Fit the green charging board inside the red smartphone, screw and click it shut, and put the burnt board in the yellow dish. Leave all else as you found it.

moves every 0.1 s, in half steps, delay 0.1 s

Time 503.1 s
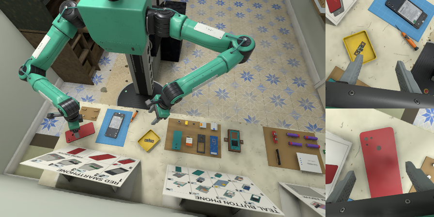C561 R369718336471595488461500592091e314673402 L481690340452587488476500597060e584631399

hold
hold
R499510501500500500496
R499526501
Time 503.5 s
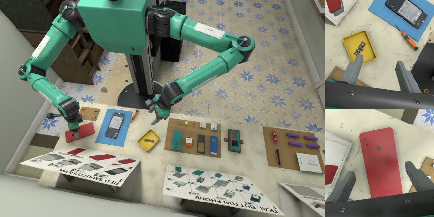C561 R369719336471595488461500592091e314673402 L481690340452587488476500597060e584631399

R497542503
R497550503
R499544504
R500530503500500497500
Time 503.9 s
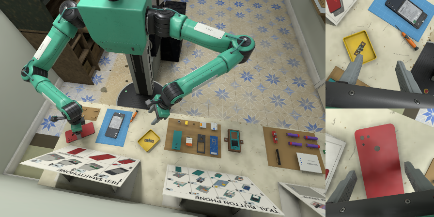C561 R369729336471595488461500592087e315677404 L480690340452587488476500597060e584631399

R499516501
R499508501
hold
hold
